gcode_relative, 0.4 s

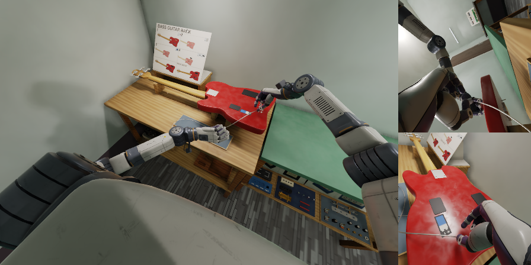R 712 -12 974, -21 27 -94, 79 62 0, 6, tips 15 32 124, 15 62 125, 7 43 74, -10 40 66, -22 39 60. L 521 95 950, 91 -41 -8, 38 89 -26, 5, tips 17 -32 106, 18 -61 108, 7 -44 74, -10 -40 66, -22 -39 59. Base. Head 26 53. Camera 116 33 1440, 54 26 -80, 44 -90 0

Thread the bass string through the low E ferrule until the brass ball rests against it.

T1 G91 G1 X-5.3 Y-0.6 Z-0.7 A-6.3 B-4.8 C5.9 S4.8
T2 G91 G1 X0.0 Y0.0 Z0.0 A0.0 B0.0 C0.0 S5.5
